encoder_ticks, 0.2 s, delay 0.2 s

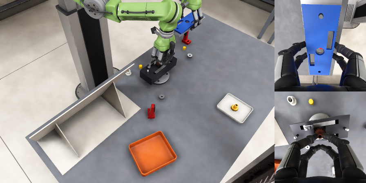R joints -22 8 43 52 133 130 73, 531 -14 126, 0 0 -100, 13 99 0, 7, tips 18 -12 146, 18 11 146, -18 6 145, -18 -4 146. L joints 6 -17 66 66 116 152 110, 473 238 180, 0 0 -100, -100 0 0, 69, tips 18 42 146, 18 -43 146, -18 -43 146, -18 42 146. Torso joints 847. Base. Camera 948 -607 828, -42 43 -80, 71 70 1
1795,2144,2541,2638,3557,3530,2874,7,18,-12,146,18,11,146,-18,6,145,-18,-4,146,2114,1850,2798,2799,3371,3781,3305,69,18,42,146,18,-43,146,-18,-43,146,-18,42,146,847,0,0,2048

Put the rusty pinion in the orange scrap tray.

1811,2102,2647,2638,3478,3644,2784,0,18,7,136,18,-17,130,-18,-19,130,-18,21,130,2114,1848,2802,2799,3368,3784,3303,54,18,3,134,18,13,124,-18,13,124,-18,-13,124,848,0,0,2048
